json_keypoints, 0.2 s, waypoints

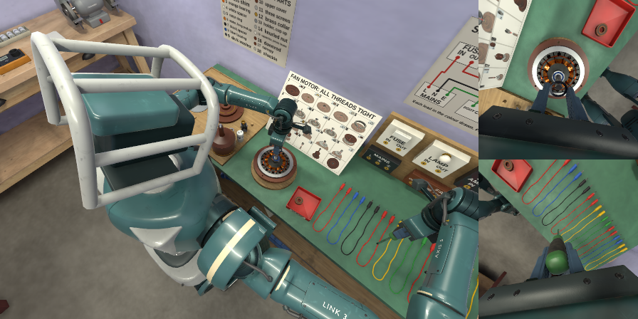R 401 -508 272, 0 0 -100, 89 -46 0, 29. L 453 -43 178, 0 0 -100, -95 -30 1, 32. Base. Camera -10 -288 928, 36 37 -85, 67 -74 -3
{"right": {"points": [401.5, -508.1, 391.6, 379.4, -496.8, 271.7, 422.9, -519.0, 271.6]}, "left": {"points": [453.1, -42.4, 297.8, 427.6, -50.7, 177.9, 477.5, -35.1, 177.7]}, "base": [0.0, 0.0, 0.000]}

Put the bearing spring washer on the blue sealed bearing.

{"right": {"points": [401.2, -508.2, 392.2, 391.8, -503.4, 272.2, 409.9, -512.7, 272.1]}, "left": {"points": [452.8, -41.4, 287.8, 432.0, -48.2, 167.9, 472.6, -35.6, 167.7]}}
